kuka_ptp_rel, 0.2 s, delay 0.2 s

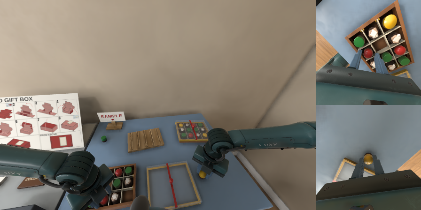R joints 91 64 -116 134 -107 72 -63, 304 -232 37, -1 1 -100, -70 -71 0, 26. L joints 97 47 -123 139 -108 68 -40, 273 165 45, 0 0 -100, 72 -69 0, 37. Torso joints 356. Base. Camera 118 -12 523, 83 -11 -55, -13 -99 0

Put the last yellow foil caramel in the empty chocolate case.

R: PTP_REL {A1 1.55, A2 -6.14, A3 3.46, A4 1.12, A5 3.86, A6 2.78, A7 6.97}
R: GRIP(23.2)
L: PTP_REL {A1 1.27, A2 1.24, A3 1.28, A4 -5.86, A5 4.48, A6 0.06, A7 -8.52}
L: GRIP(44.2)
